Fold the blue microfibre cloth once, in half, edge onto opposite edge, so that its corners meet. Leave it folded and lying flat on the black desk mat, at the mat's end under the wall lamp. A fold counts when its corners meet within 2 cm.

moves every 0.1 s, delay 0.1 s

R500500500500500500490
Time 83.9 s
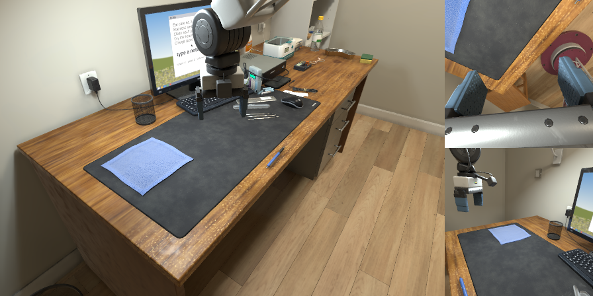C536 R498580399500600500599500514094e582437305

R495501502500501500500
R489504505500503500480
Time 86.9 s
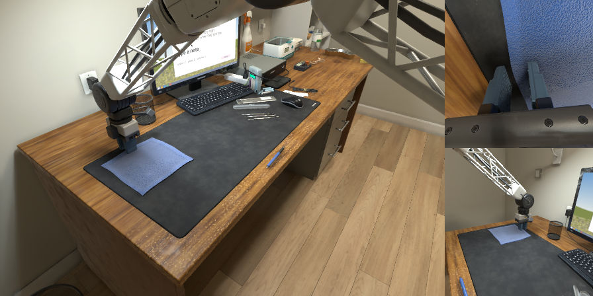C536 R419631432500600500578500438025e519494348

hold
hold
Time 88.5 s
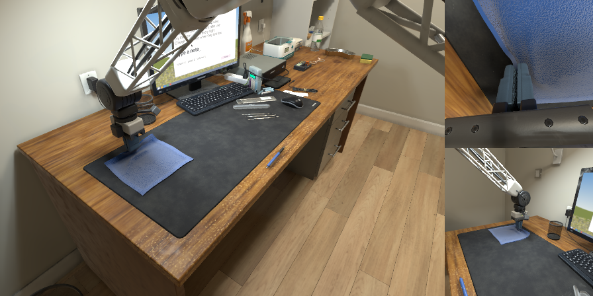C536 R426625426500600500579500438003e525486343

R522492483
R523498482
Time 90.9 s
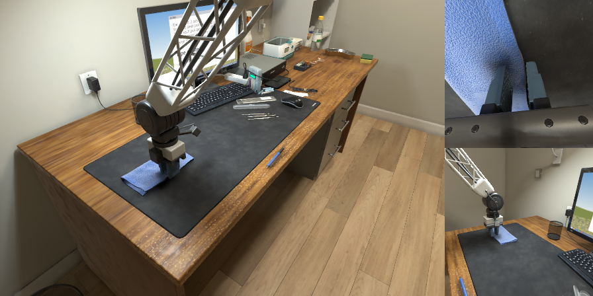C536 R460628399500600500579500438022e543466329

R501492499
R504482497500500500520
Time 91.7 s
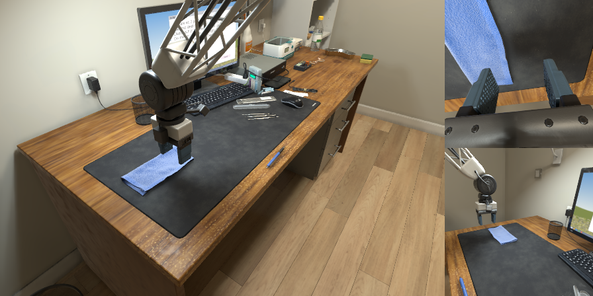C536 R467606393500600500579500438060e556452317

R503493498
hold
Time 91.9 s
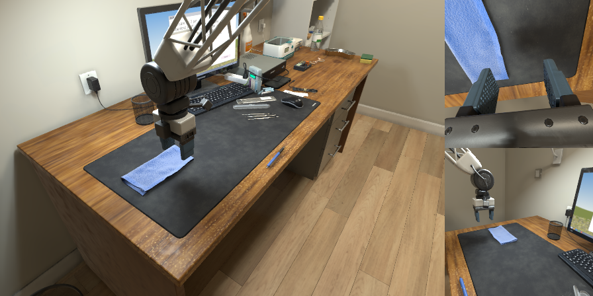C536 R469603392500600500579500438060e559450315

hold
hold
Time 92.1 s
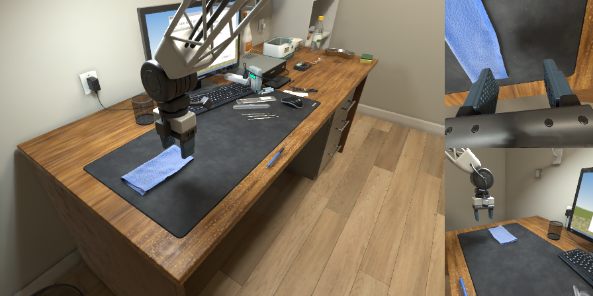C536 R469602392500600500579500438060e559450315

hold
hold
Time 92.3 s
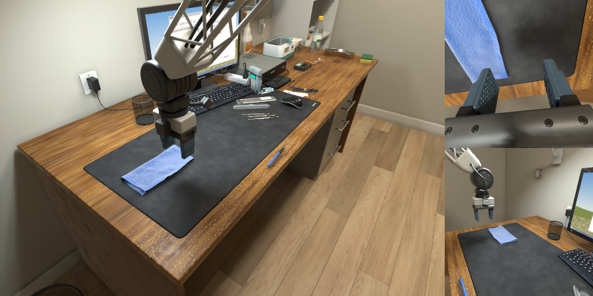C536 R469602392500600500579500438060e559450315

hold
hold
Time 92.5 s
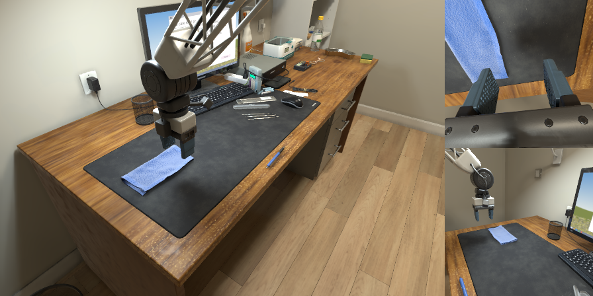C536 R469602392500600500579500438060e559450315

hold
hold
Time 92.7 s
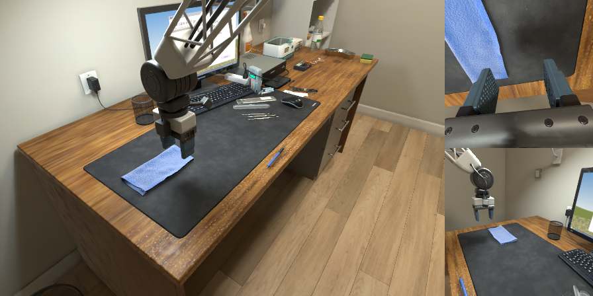C536 R469602392500600500579500438060e559450315

done
